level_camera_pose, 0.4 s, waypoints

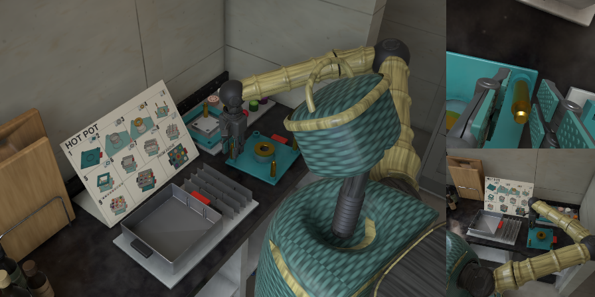R 27 1050 1171, 1 100 1, -79 0 62, 32. Base. Camera 1121, 0 67 74, 100 1 0
R507762543501600501421500562032 B500500500

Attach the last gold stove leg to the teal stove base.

R507759543501600501421500562032
